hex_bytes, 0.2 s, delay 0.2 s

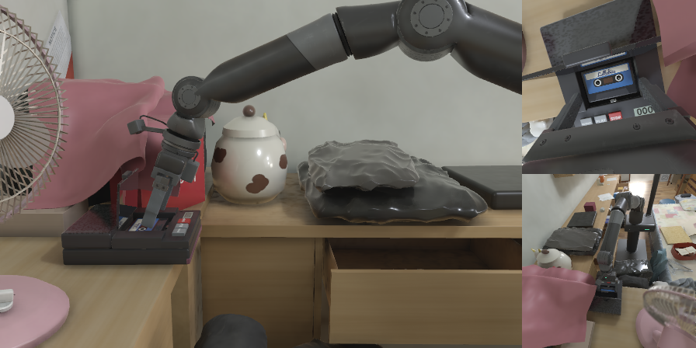R -196 260 905, -37 93 0, 0 0 100, 105. Camera 329, 0 21 98, 100 0 0

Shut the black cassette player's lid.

8EA71E6C07FF8A9804690
